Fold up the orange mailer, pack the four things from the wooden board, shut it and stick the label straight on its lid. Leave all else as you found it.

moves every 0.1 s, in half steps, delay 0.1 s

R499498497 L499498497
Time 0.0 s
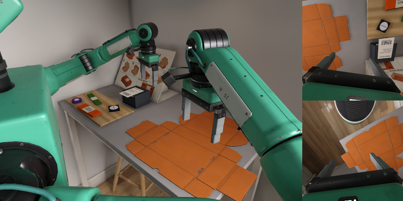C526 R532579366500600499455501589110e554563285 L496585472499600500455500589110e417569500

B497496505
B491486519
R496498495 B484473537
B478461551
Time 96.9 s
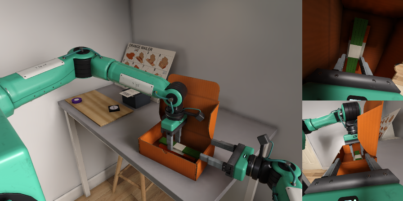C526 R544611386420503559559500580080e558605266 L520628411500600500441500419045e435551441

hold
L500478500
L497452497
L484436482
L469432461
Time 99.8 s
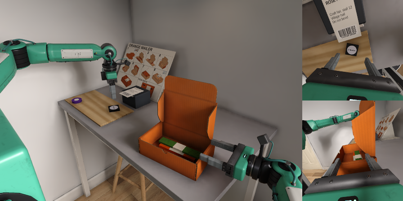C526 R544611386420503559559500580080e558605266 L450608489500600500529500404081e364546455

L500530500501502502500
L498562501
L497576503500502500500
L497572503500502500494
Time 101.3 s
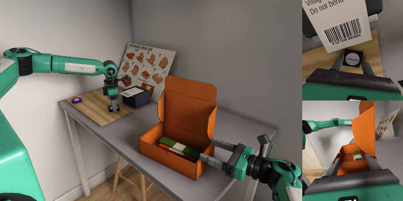C526 R544611386420503559559500580080e558605266 L449629490500600500528500404054e365554456

L500440494500498500500
L509422474500494500500
L518428447500490500500
L529448417500482500500
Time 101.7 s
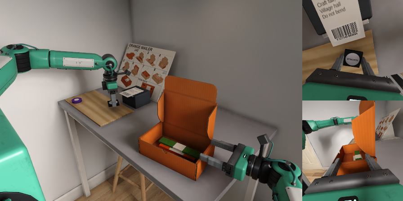C526 R544611386420503559559500580080e558605266 L449621489500600500529500404054e364550456

L536470392498476501500e514476498
L543482381498474501500
L543484378500474500500
L542486377500474500500
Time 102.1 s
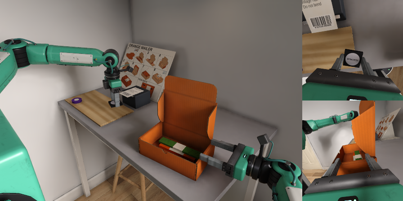C526 R544611386420503559559500580080e558605266 L457611467500600500545500411054e366545455

L542484380499474498500
L542484380497474500500e560474499
L544486380498474501500e571470497
L554488385500478500500e584472494
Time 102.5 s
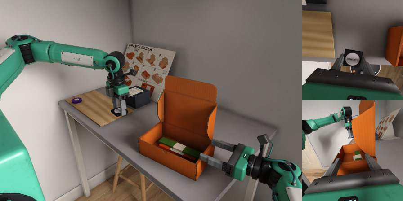C526 R544611386420503559559500580080e558605266 L465608444500600500560500420054e375540455

L565490391499480498500e600476488
L580492402499482498500
L593496415500486500500
L601498421500490500500
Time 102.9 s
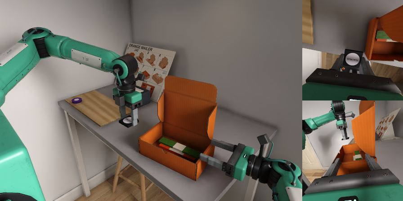C526 R544611386420503559559500580080e558605266 L478605419500600500572500431054e396534453

L605498426499492498500
L605500428500492497500e616496451
L604500431500492497500e612498443
L606502433500494497500e608506439
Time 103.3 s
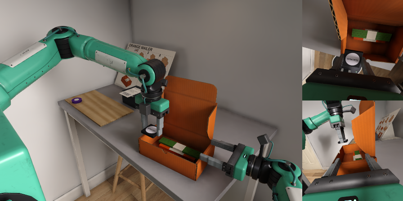C526 R544611386420503559559500580080e558605266 L503605400499600500578501437054e423533444

L598508439499494498500
L570532471
L539558503502498499500
L516570515
